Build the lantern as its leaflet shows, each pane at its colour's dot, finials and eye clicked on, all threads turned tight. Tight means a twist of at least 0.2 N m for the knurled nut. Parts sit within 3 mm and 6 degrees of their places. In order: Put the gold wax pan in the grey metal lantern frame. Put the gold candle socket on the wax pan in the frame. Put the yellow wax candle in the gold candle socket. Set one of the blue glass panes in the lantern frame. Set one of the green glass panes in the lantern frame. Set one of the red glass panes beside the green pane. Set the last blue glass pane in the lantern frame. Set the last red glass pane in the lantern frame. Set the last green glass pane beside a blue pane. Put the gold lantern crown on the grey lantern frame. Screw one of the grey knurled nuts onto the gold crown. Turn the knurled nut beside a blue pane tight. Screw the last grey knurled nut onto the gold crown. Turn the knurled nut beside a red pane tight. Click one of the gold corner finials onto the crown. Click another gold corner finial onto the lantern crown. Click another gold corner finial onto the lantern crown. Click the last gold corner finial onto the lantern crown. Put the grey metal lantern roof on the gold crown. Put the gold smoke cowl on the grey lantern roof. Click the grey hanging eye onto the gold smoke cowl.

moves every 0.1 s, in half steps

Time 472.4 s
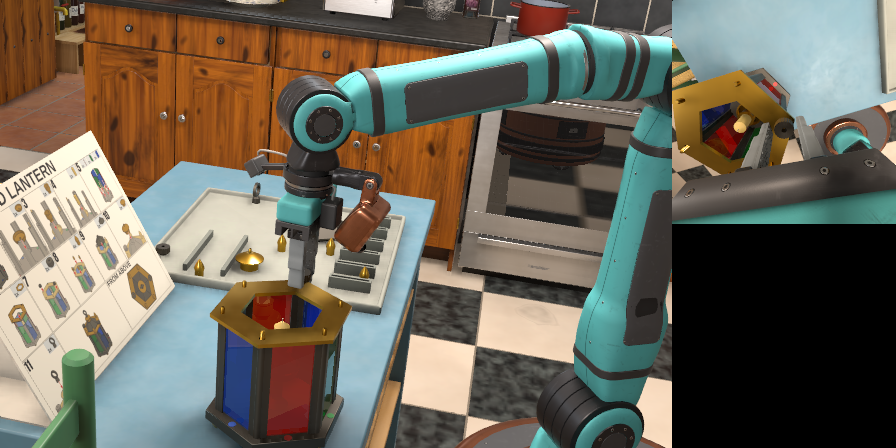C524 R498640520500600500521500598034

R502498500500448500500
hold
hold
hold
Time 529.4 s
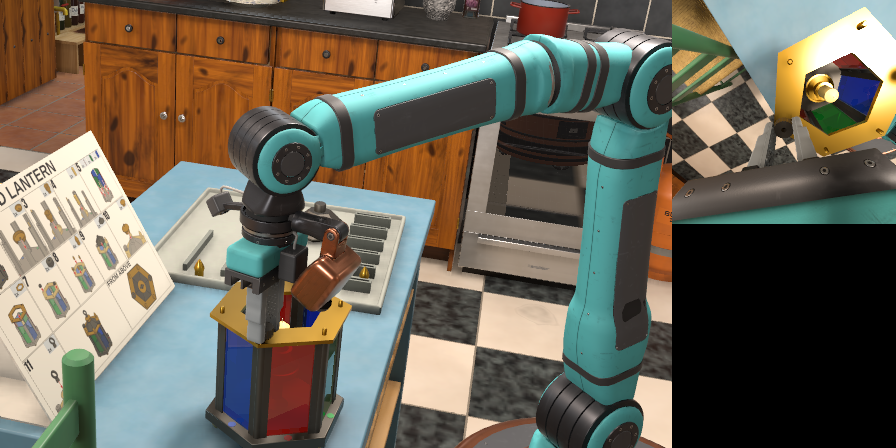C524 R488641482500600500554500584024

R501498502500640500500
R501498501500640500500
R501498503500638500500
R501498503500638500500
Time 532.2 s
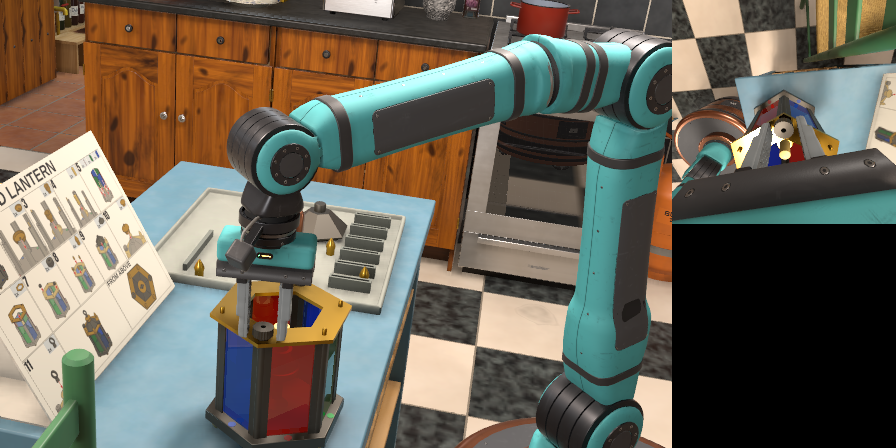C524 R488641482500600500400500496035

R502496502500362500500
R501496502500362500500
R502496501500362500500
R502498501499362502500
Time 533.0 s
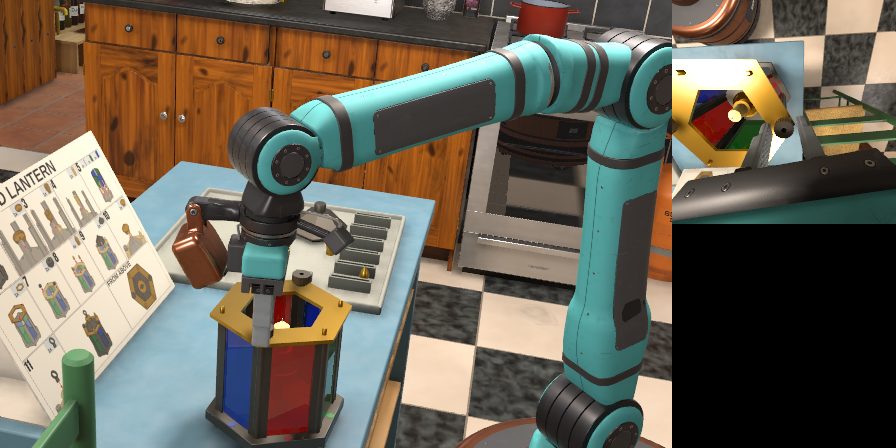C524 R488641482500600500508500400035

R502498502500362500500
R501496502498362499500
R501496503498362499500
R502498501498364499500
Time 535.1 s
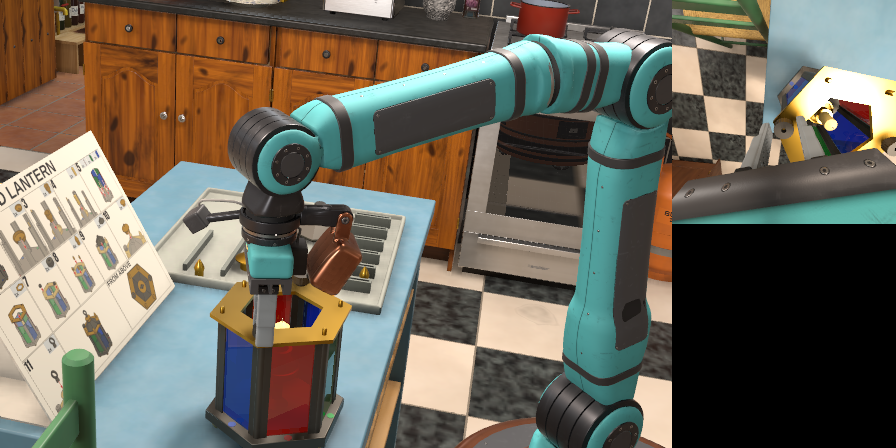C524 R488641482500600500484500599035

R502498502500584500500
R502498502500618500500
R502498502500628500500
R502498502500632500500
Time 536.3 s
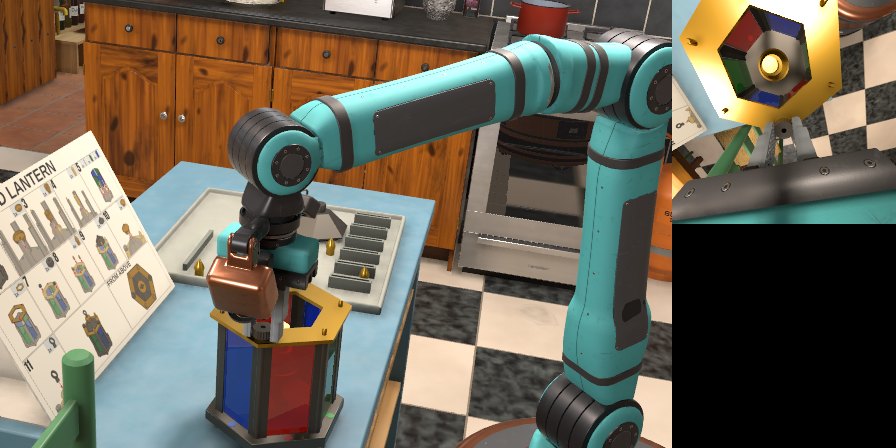C524 R488641482500600500593500464024

R501498502500632500500
R501498502500630500500
R501498501500632500500
R502498501500632500500
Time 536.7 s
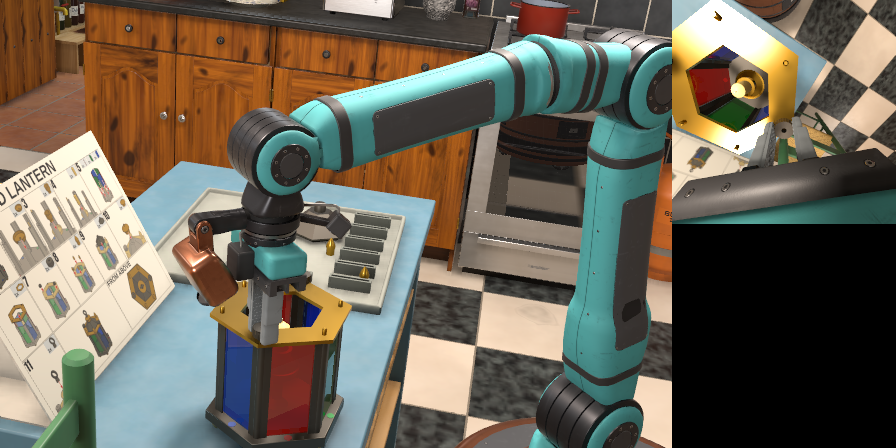C524 R488641482500600500542500409024

R501498503500630500500
R501498502500624500500
R502496502500618500500
R502496502500614500500
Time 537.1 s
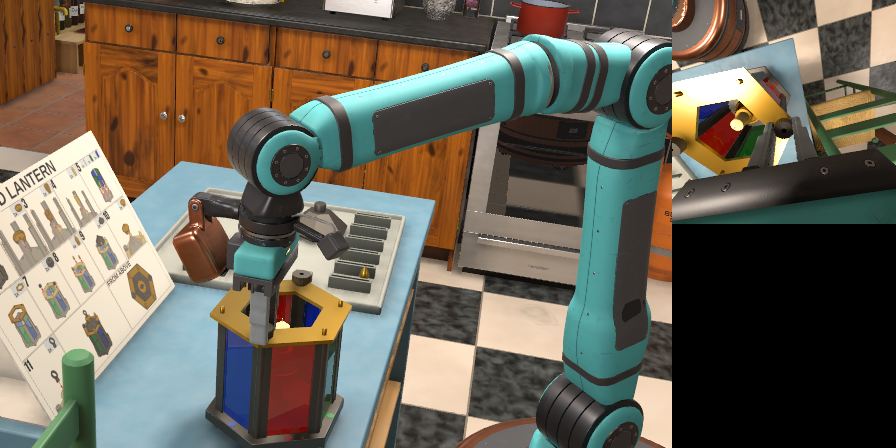C524 R488641482500600500470500405024

R501496502500606500500
R501496502500576500500
hold
hold
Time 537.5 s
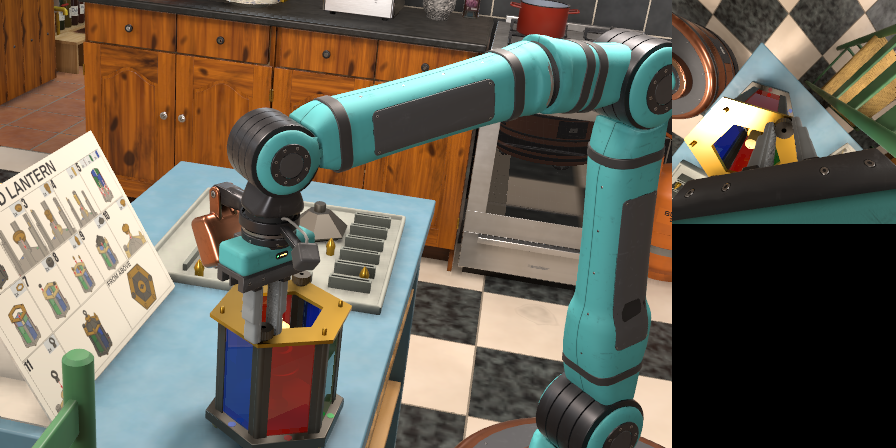C524 R488641482500600500429500429024

hold
hold
R501496501500502500500
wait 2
R501496501500516500500
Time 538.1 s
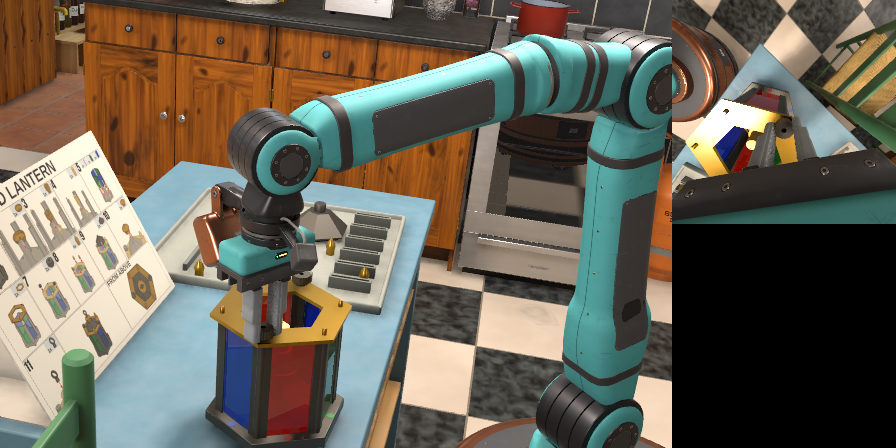C524 R488641482500600500428500430024

R501496501500528500500
R501496501500526500500
R502496501500516500500
hold
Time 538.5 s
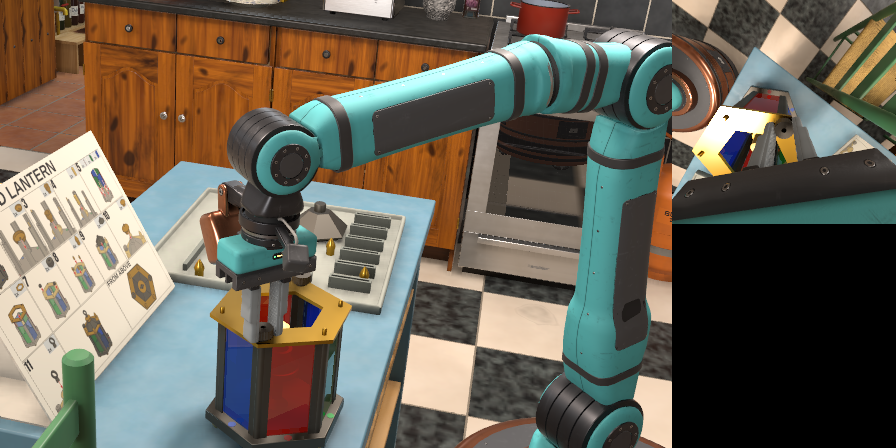C524 R488641482500600500420500439024

hold
hold
R502496501500516500500
R502496501500528500500
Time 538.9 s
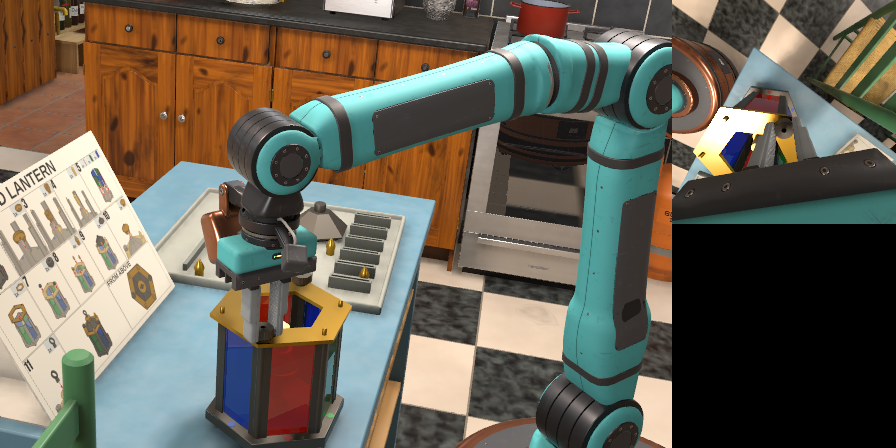C524 R488641482500600500419500441024

R500496503500528500500
hold
hold
hold
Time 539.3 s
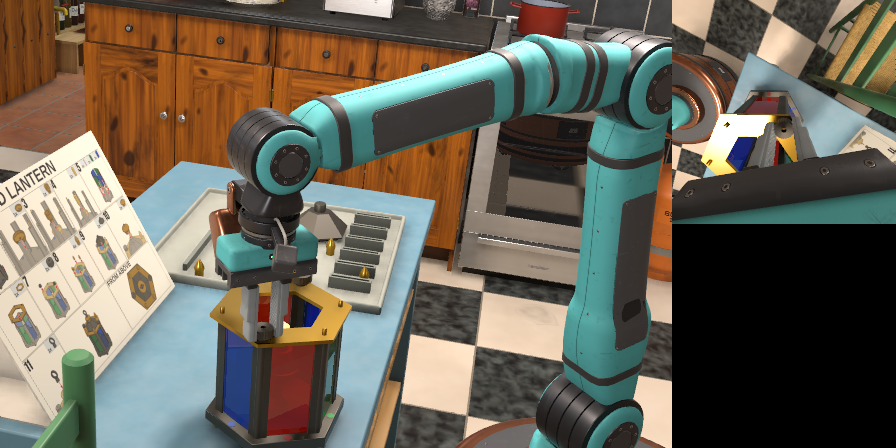C524 R488641482500600500413500451024

hold
R502498501500516500500
R502498501500528500500
R502498501500526500500
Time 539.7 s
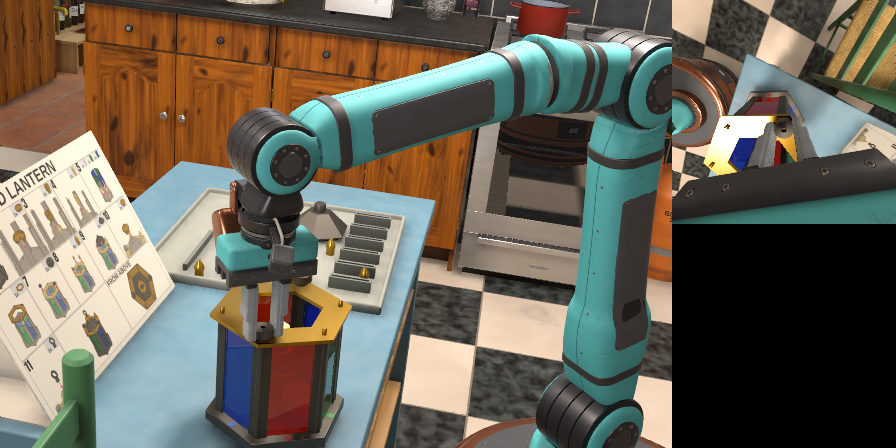C524 R488641482500600500411500455024

hold
hold
hold
hold
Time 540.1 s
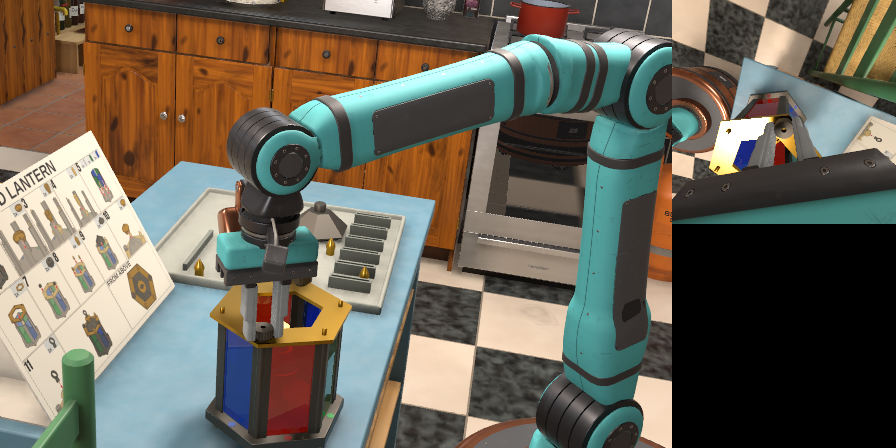C524 R488641482500600500407500462024

R501498503500502500513
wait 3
R502496501
hold
hold
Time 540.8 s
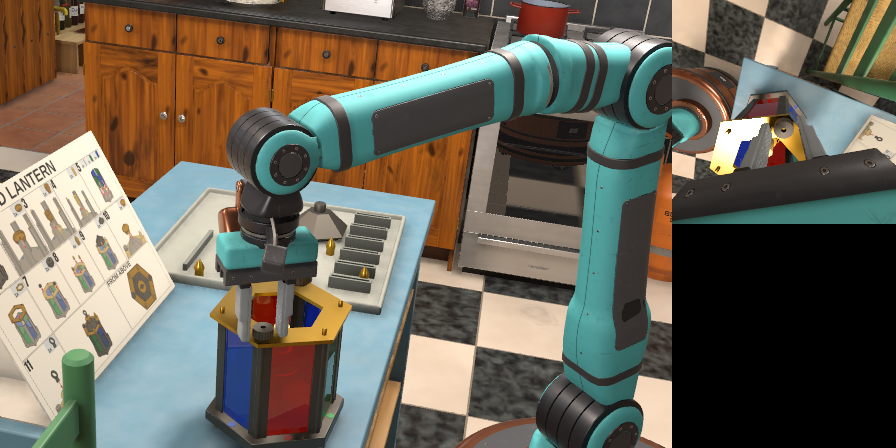C524 R488641482500600500407500463037

hold
R501478503
R501456503
R501426503
R505410509500502500494
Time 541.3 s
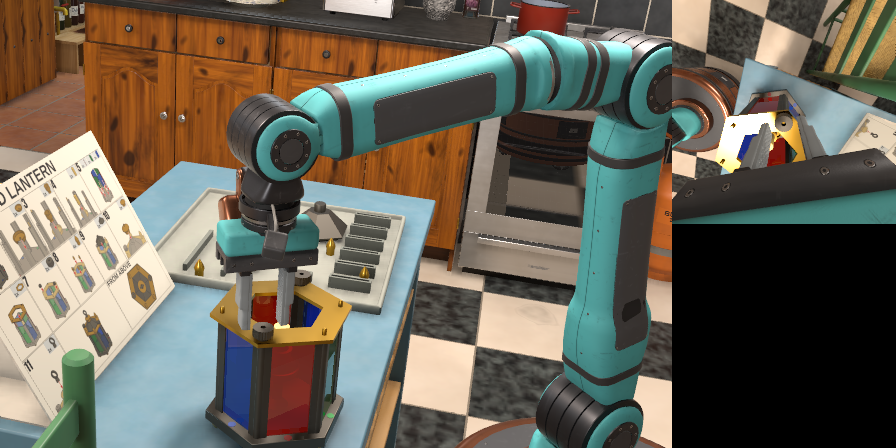C524 R488636482500600500407500463037

R515420543500504500500
R526446581500508500500
R535482614500510500500
R541510629500510500500
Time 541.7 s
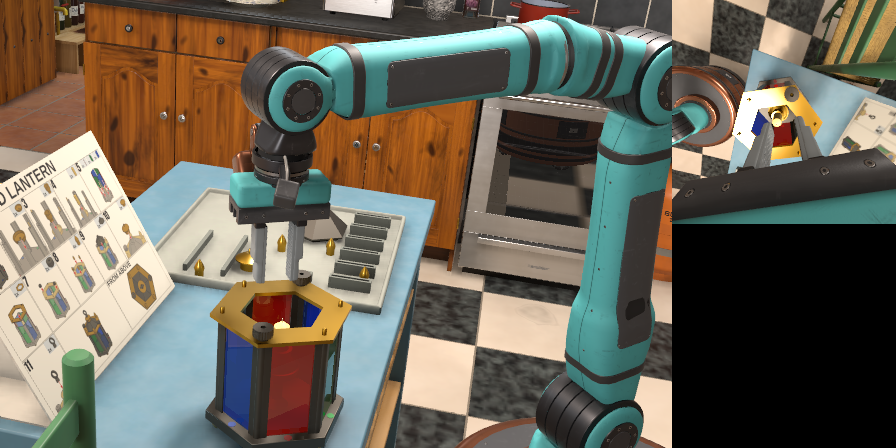C524 R491626492500600500406500467031

R542530634500510500500
R543538635502512501500
R543540634502512501500
R543540634502512501500
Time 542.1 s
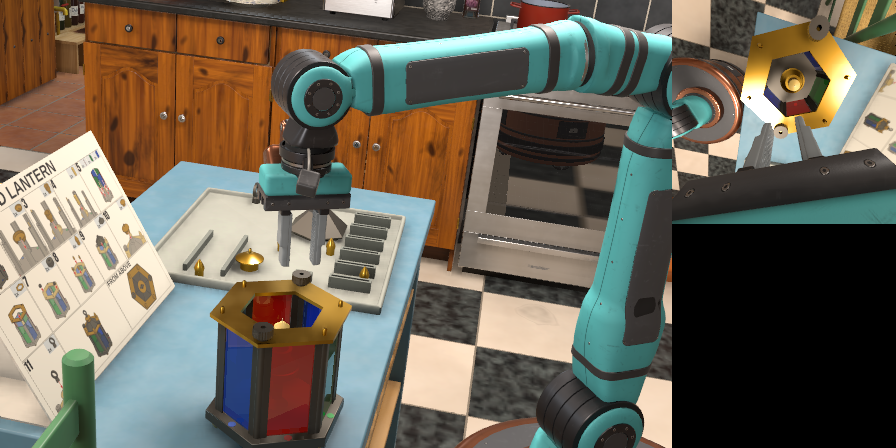C524 R498631515500600500404500473031

R541542634502510501500
R541542633502512501500
R543542634502512500500
R543540633502512500500
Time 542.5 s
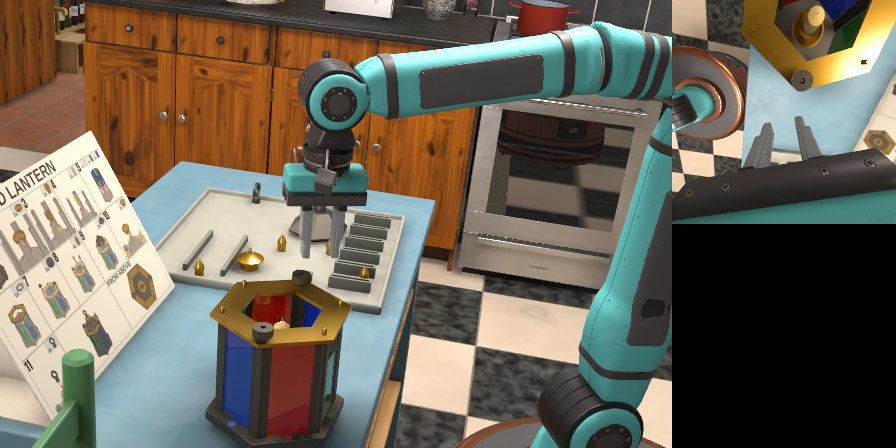C524 R505639537500600499402500479031

R543542634502510500500
R541542634502510500500
R543542634502512500500
R543540635502512500500
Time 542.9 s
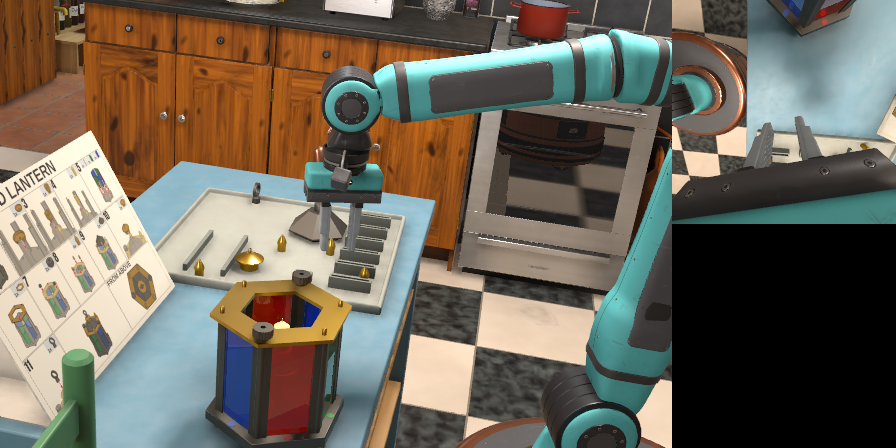C524 R511646559500600499401500486031

R543540634502512500500
R541540634502512500500
R541542633502512500500
R542546632504510500500
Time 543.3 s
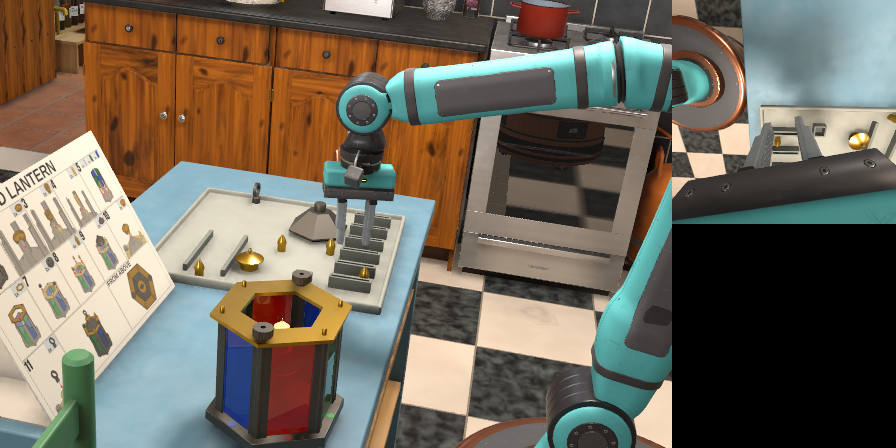C524 R518653582500600499400500493031

R541554627504510500500
R537564618504510500500
R528568591502508498500
R520566561
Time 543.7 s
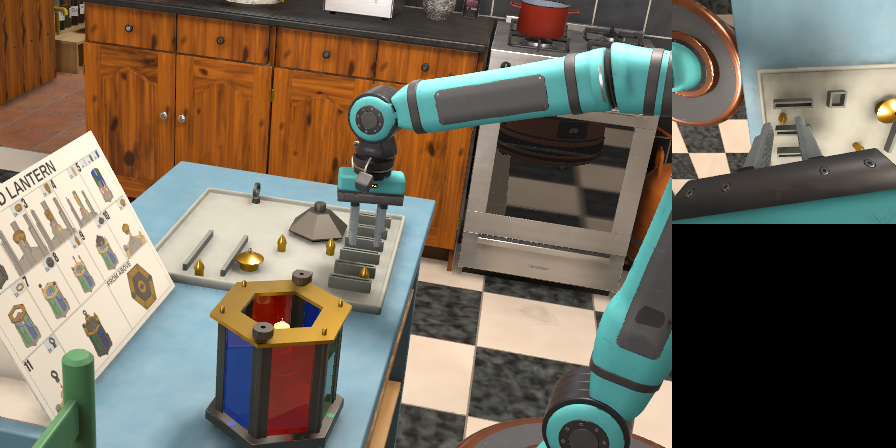C524 R524663601500600499400500498031

R511552530502502500500
R506538514
R502522504
R500512502
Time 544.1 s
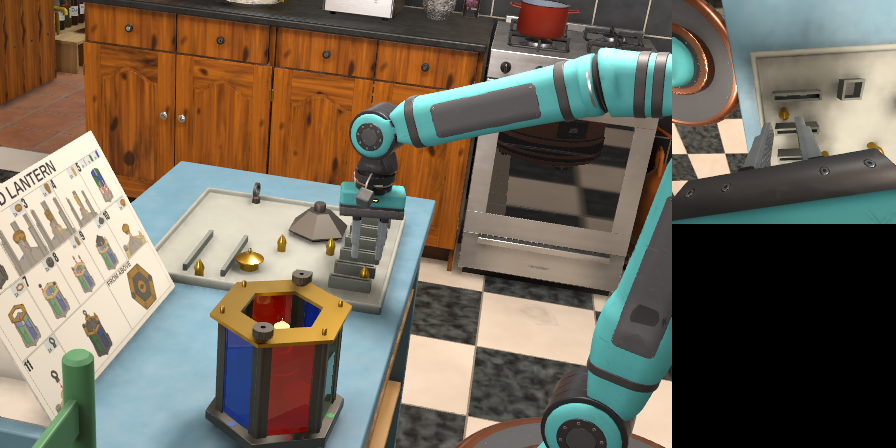C524 R525671605500600500400500499031

hold
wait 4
R502498498
R502498496
hold
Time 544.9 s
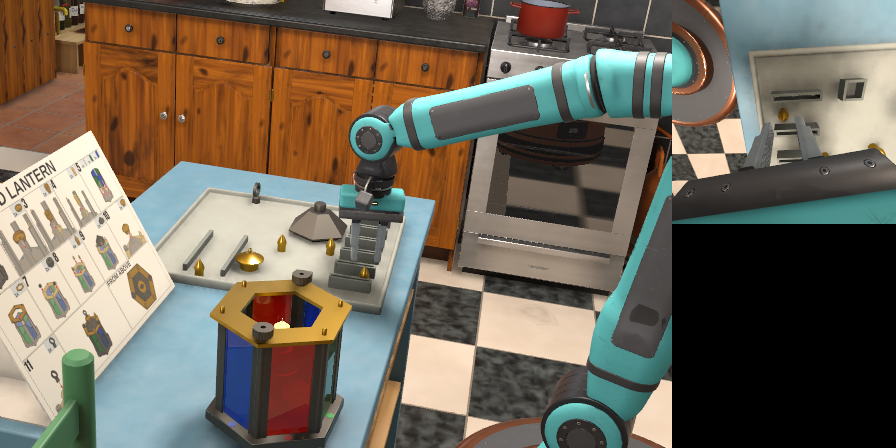C524 R525672605500600500400500499031

hold
hold
R504508498
R504520498
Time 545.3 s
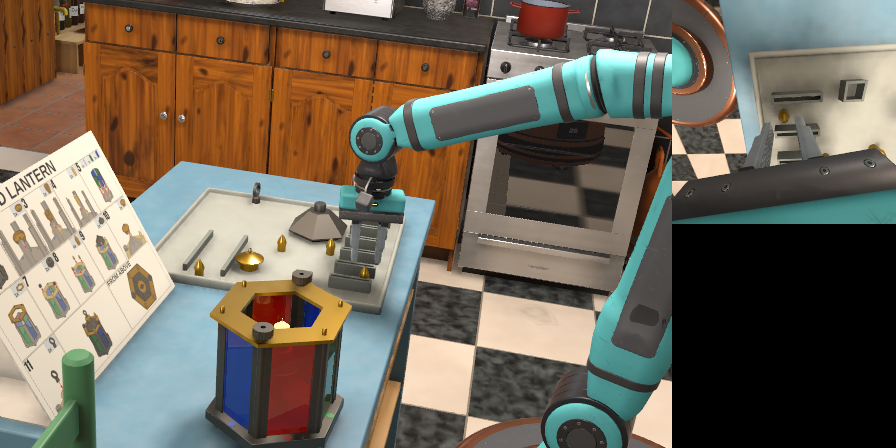C524 R526672605500600500400500499031

R504536500
R502546500
R502544500
R502536500
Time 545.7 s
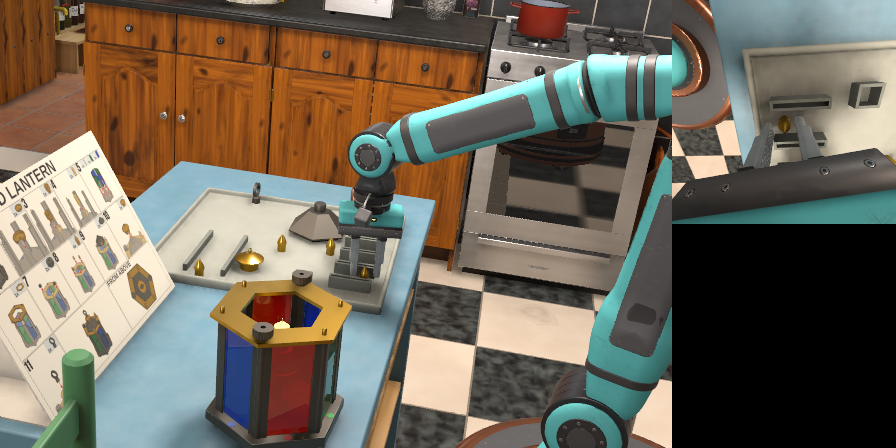C524 R526680605500600500400500499031

R502522500
hold
hold
hold
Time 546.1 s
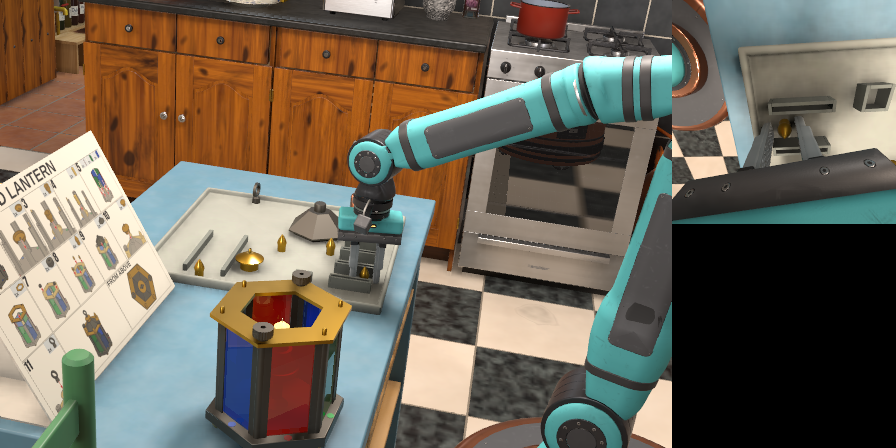C524 R526682605500600500400500499031

R500500498500500500469
hold
hold
R502498500
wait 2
R502480500
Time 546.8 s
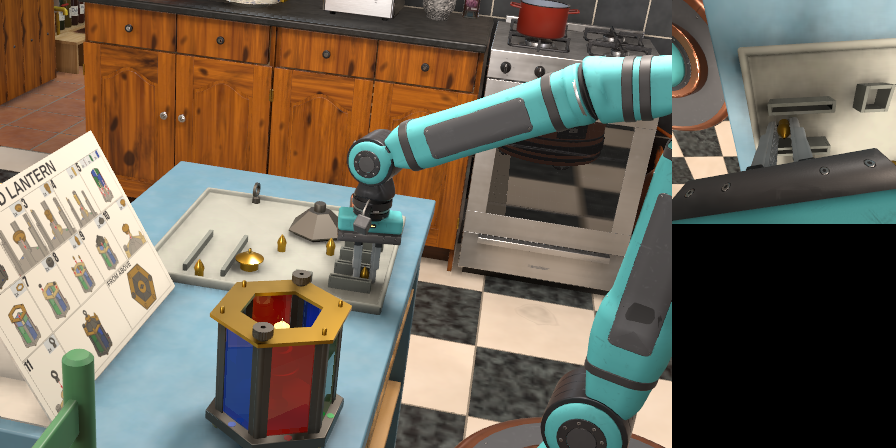C524 R526682605500600500400500499017

R502460498
R500434490
R498416478
R494410450
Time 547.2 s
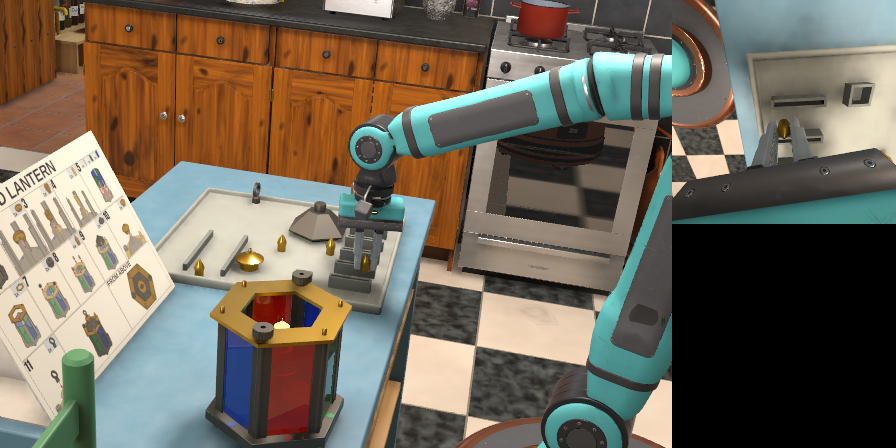C524 R525673604500600500400500499017

R491412424500498500500
R489426398
R485436386
R486446378498498500500
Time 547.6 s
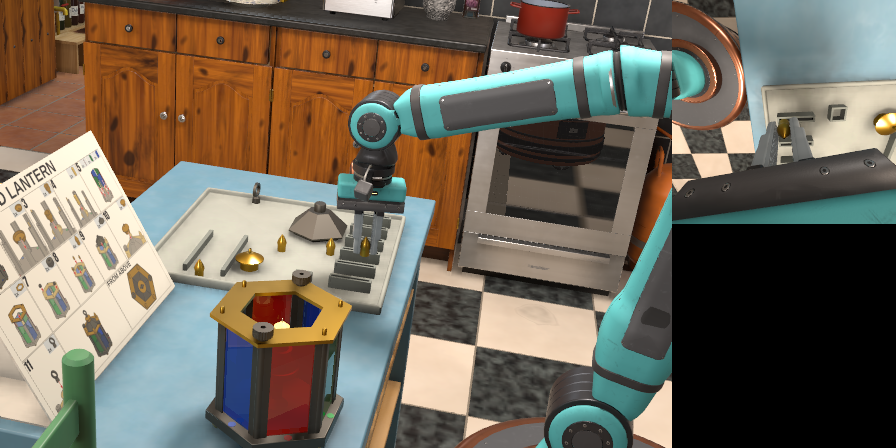C524 R523660589500600501400500498017

R484450376
R484450376498496500500
R485452376
R485452376
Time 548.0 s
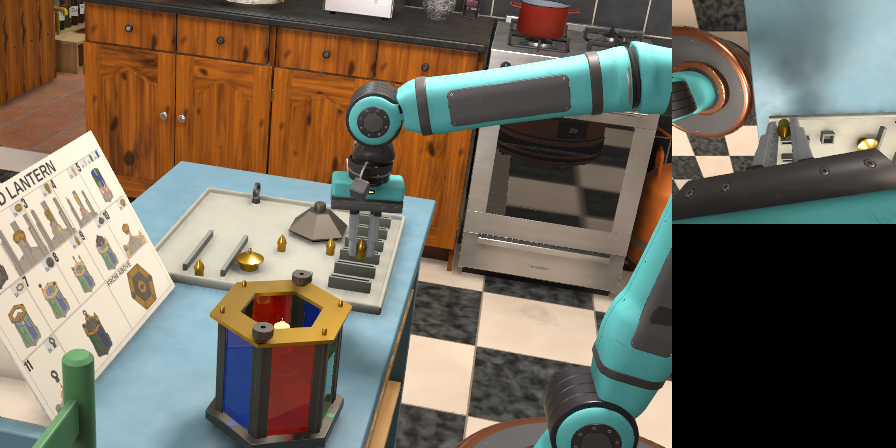C524 R520652568500600501400500497017

R486452373498498500500
R484452373
R485452373498498500500
R483452375
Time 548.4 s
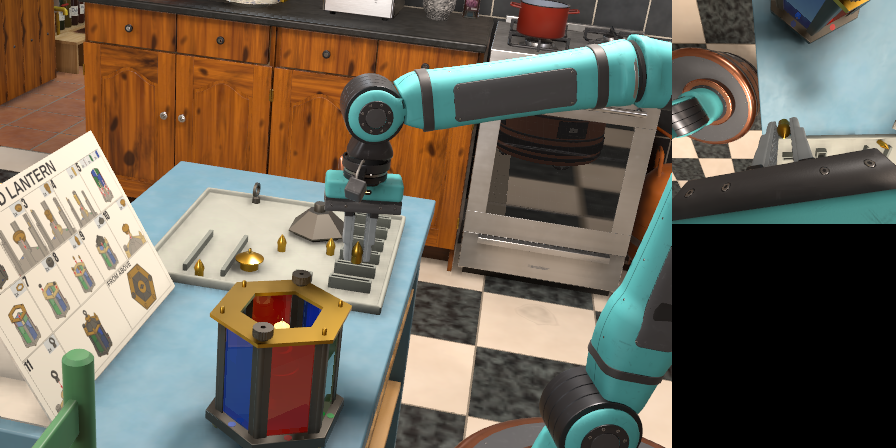C524 R518644547500600501400500496017

R485452375496496500500
R483452375
R484452373
R485456373498498500500
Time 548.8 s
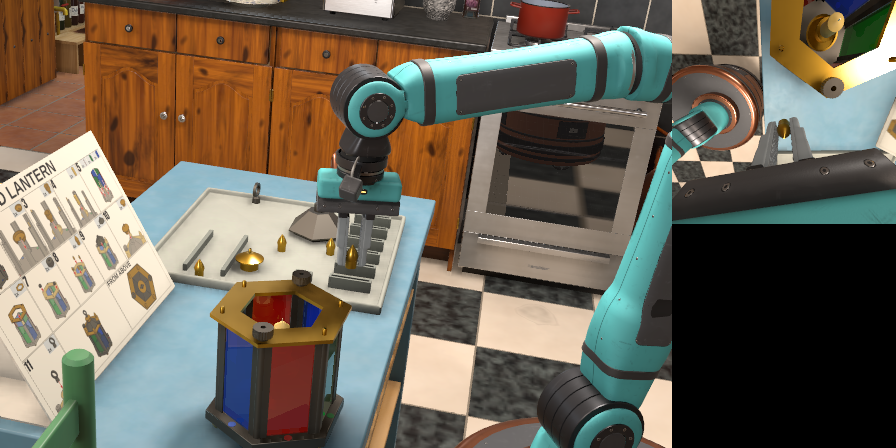C524 R515636527500600501400500494017

R485466375
R486486395498498500500
R491506423
R495520456
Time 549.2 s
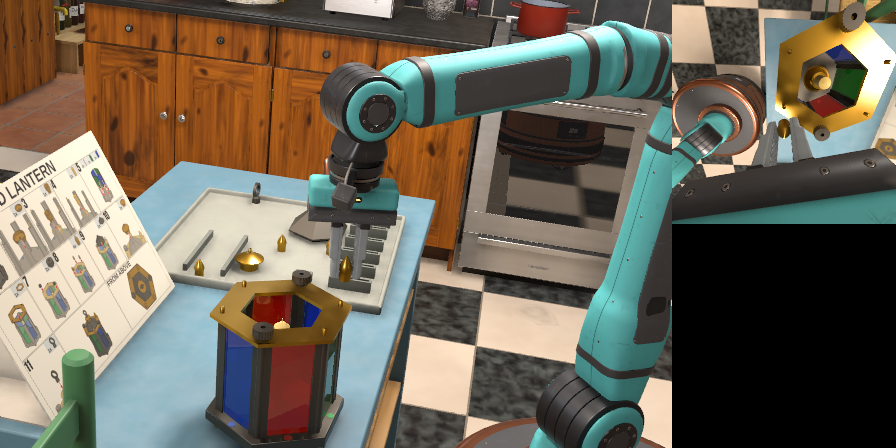C524 R512633508500600501400500493017

R499522480
R500518494
R500512498
hold
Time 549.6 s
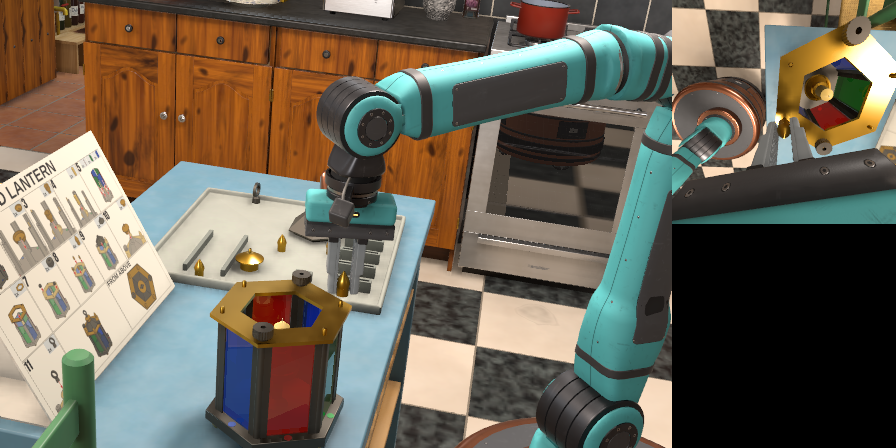C524 R512636506500600500400500493017

hold
R502498502
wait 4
R502498502
hold
hold
R502500502
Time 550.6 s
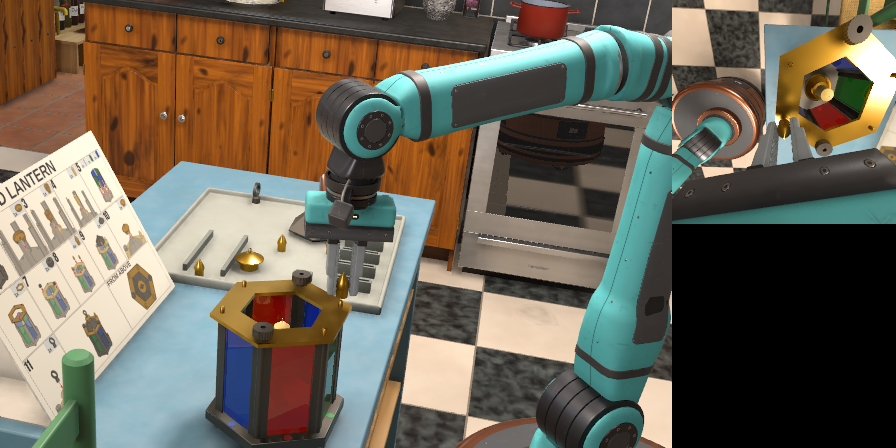C524 R512637506500600500400500493017

R502502502
R502506502
R502508502
R502510500
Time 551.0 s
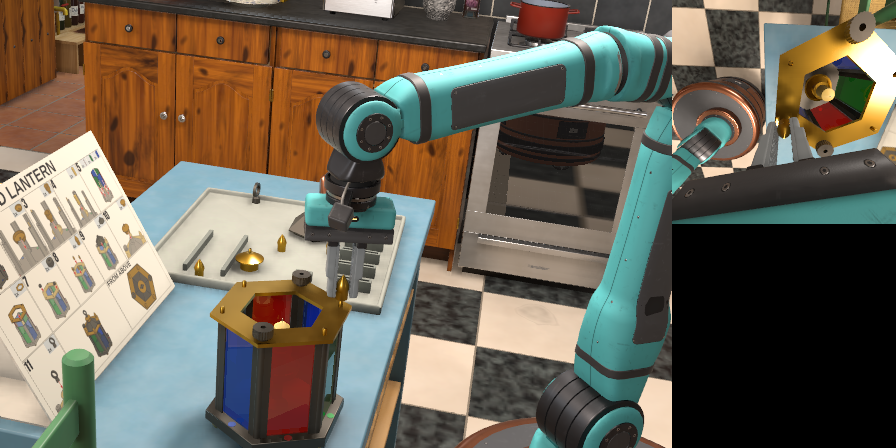C524 R512638506500600500400500493017

R502510500
R502510500
R502510502
R502510502
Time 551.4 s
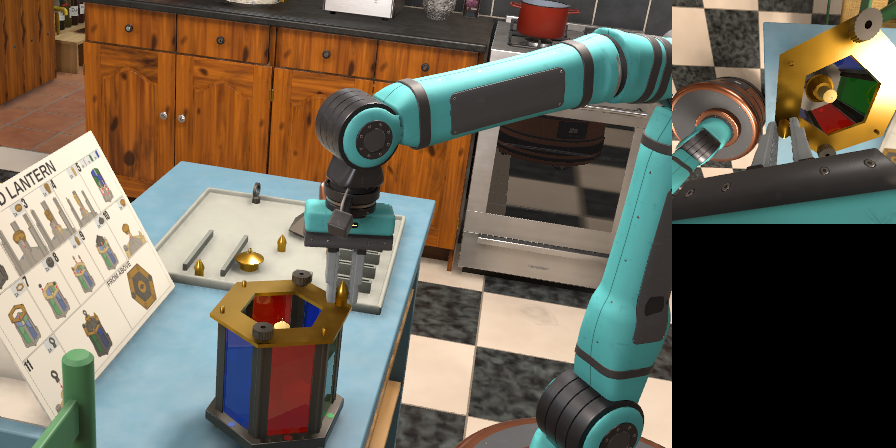C524 R512640506500600500400500493017

R502510500
R502510500
R502514500
R502516500
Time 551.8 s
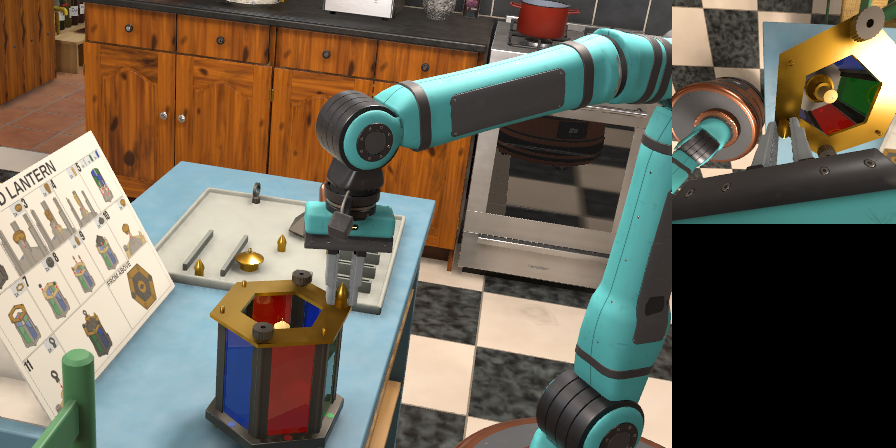C524 R512641506500600500400500493017

hold
hold
R502506502500500500500
R502500502500500500512
R502498502
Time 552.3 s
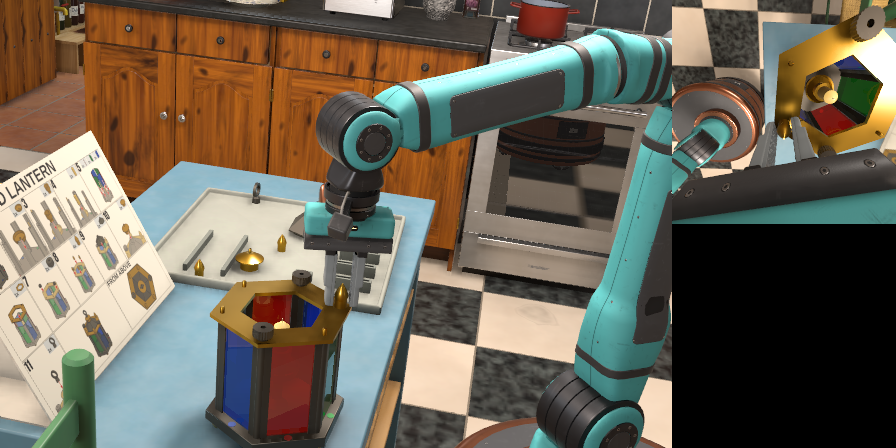C524 R512641506500600500400500493029

hold
hold
hold
hold
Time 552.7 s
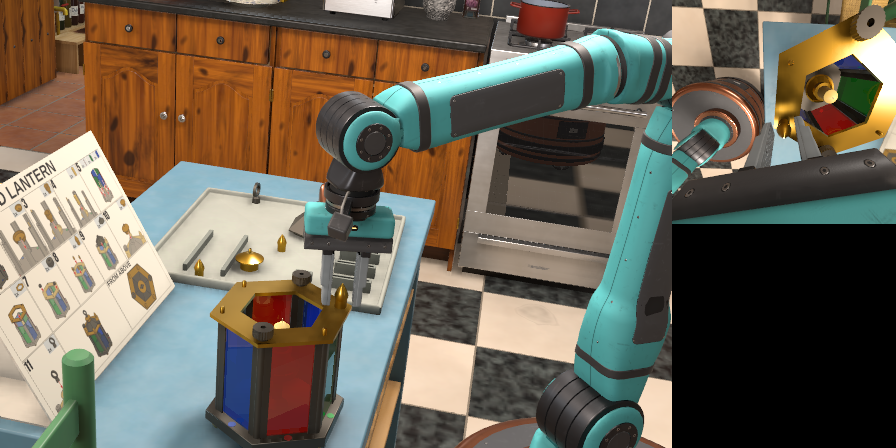C524 R512641506500600500400500493029

R502480500
R502458500
R502430500
R500414506
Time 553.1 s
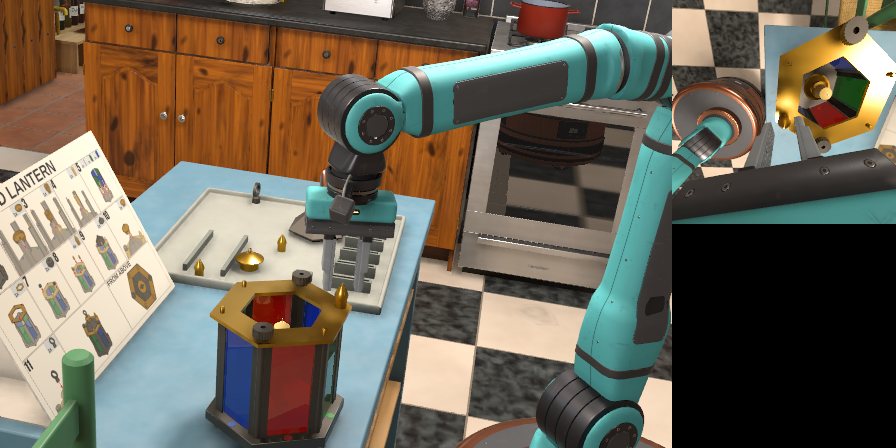C524 R512636506500600500400500493029

R496420536
R487440571
R481476603
R478506619500502500500
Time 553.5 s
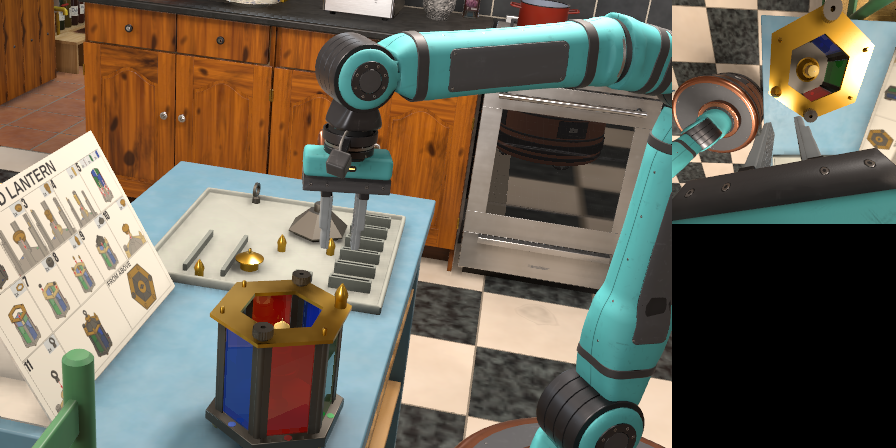C524 R509625518500600499400500493029

R477526627
R477534629
R478538629502502500500
R478540629
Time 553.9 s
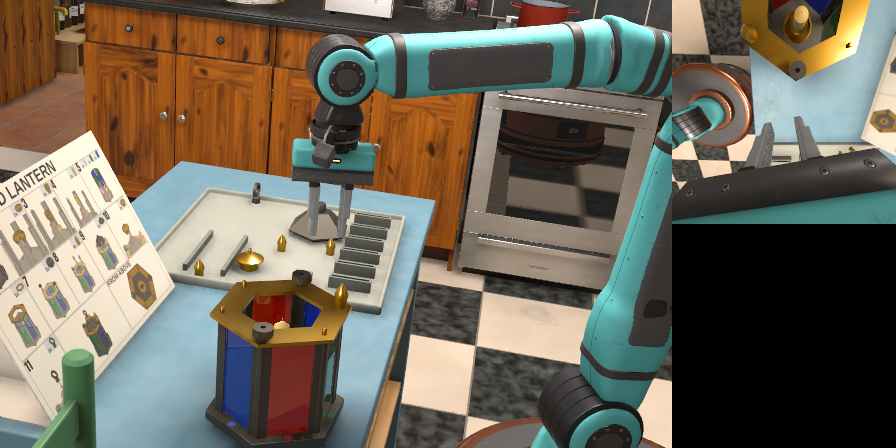C524 R505631539500600499400500494029

R476540629502502500500
R477540629
R477540631502502502500
R477540629502502502500
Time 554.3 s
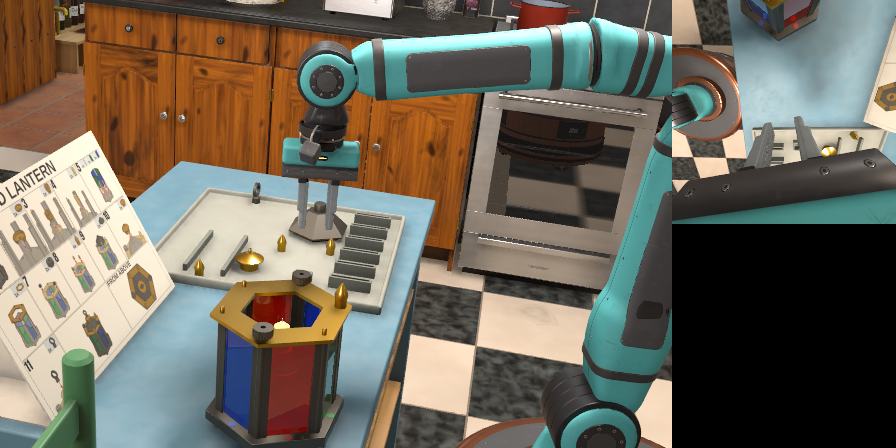C524 R501638560500600499400500495029

R477540629
R476540629502502500500
R476540629
R476540629504504500500
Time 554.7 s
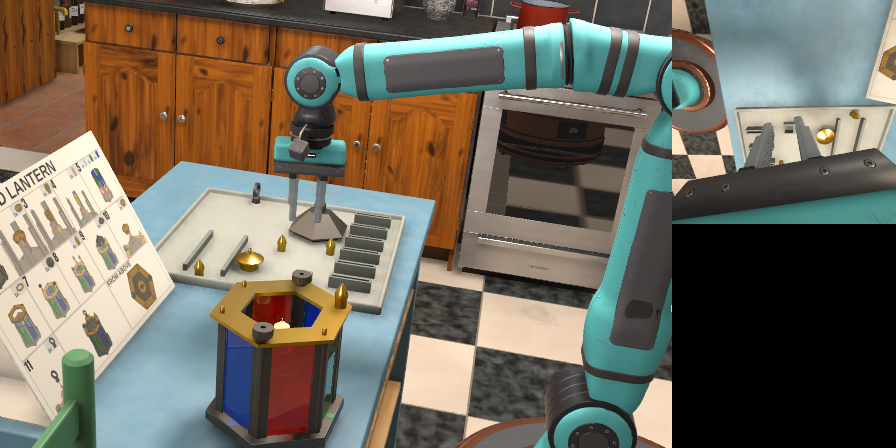C524 R497644581500600498400500496029

R477540629
R477540629
R478540629502502500500
R476540627
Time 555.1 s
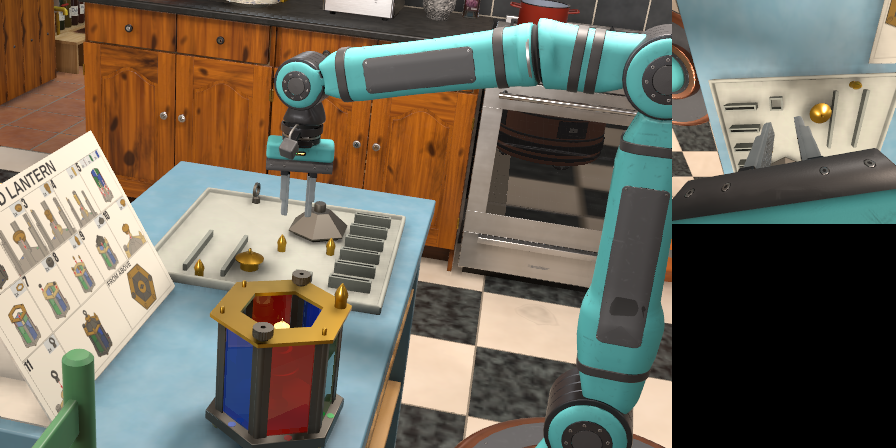C524 R493650600500600499400500498029

R477542627502502500500
R477544626
R479554622502502500500
R480564610
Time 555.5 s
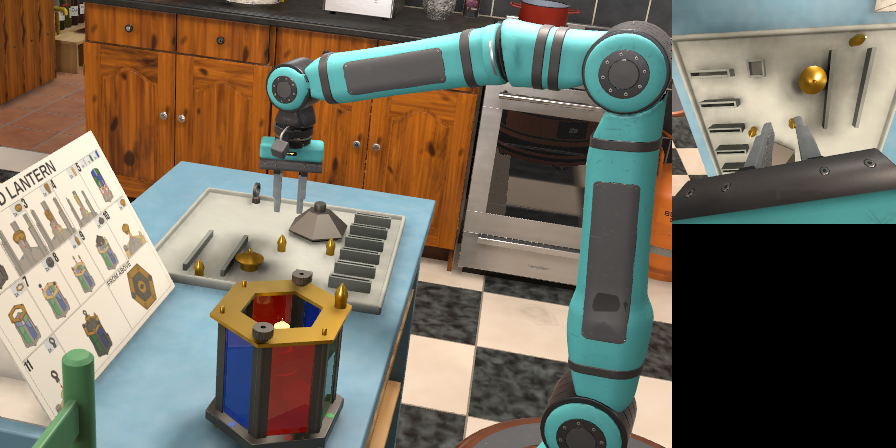C524 R488659624500600499400500499029

R485568584
R491564554
R498550526
R502534510
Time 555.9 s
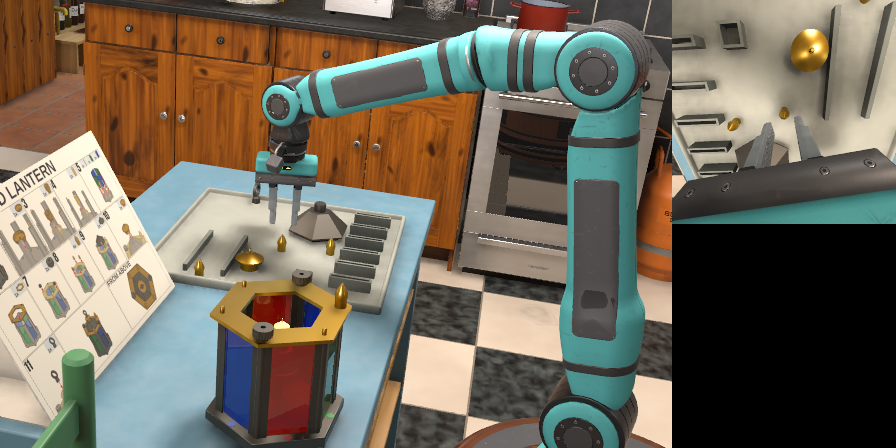C524 R487670633500600499400500499029

R502520502
R502510500
R500504500
hold
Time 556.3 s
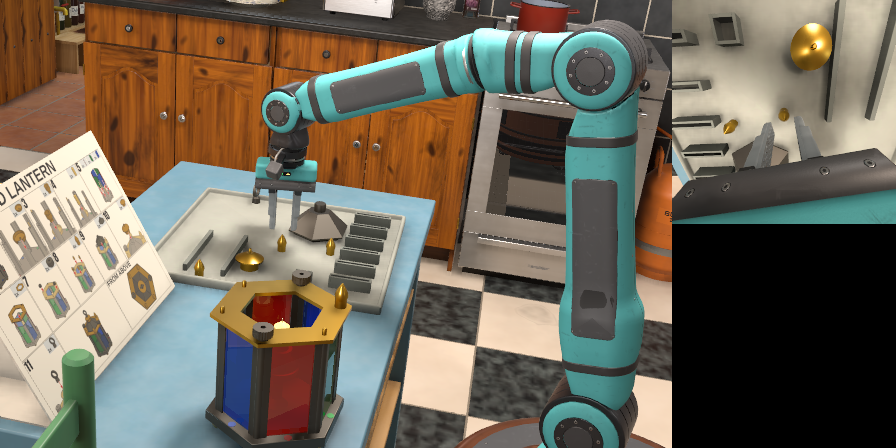C524 R487672633500600500400500499029

hold
R502498498
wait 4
R502496496
hold
hold
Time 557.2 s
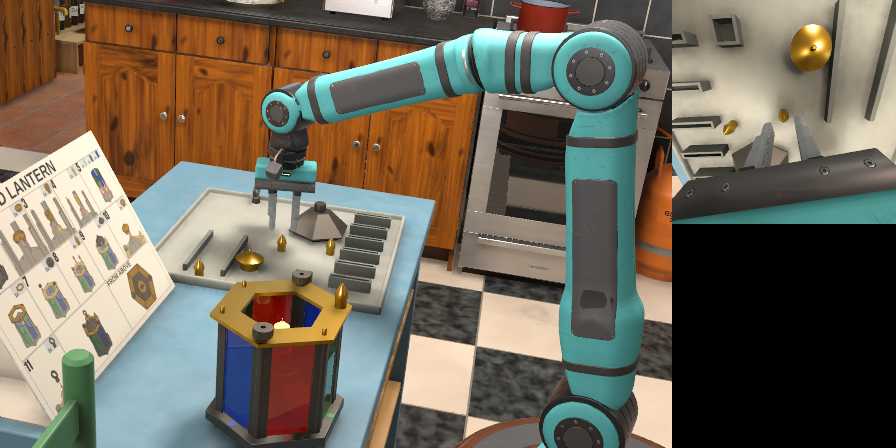C524 R487672633500600500400500499029

hold
hold
R504508500
R504518500
R504534500
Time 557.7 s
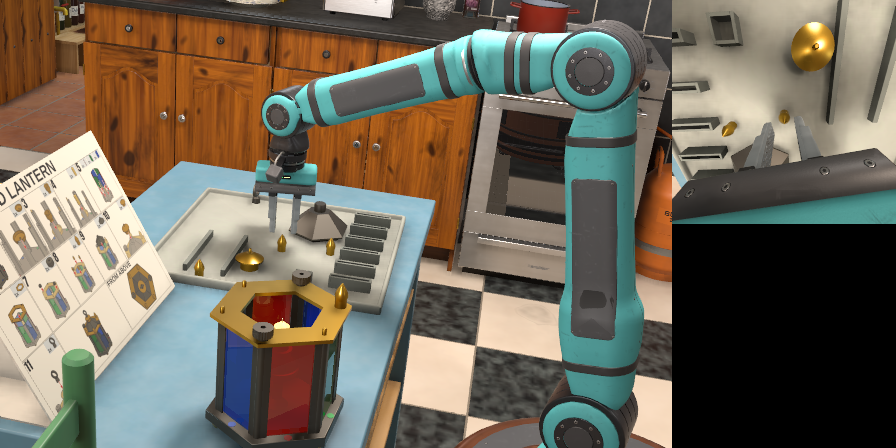C524 R487674633500600500400500499029

R502544498
R502542498
R502534498
R502522498
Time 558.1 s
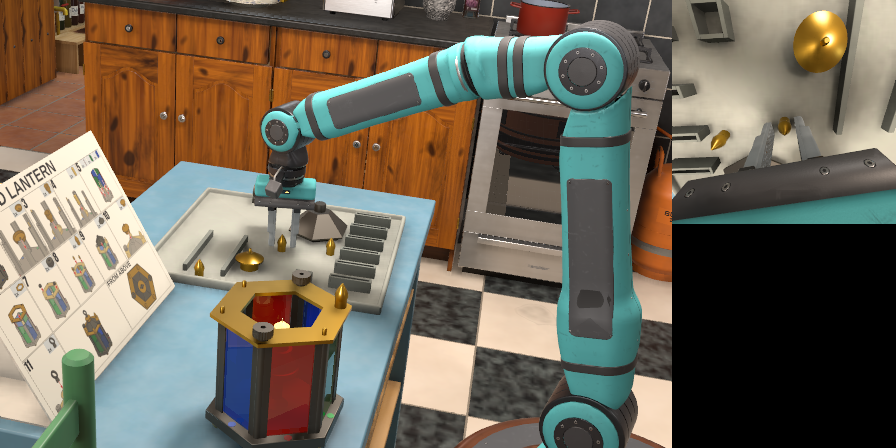C524 R487681633500600500400500499029

hold
hold
hold
R502498500500500500471
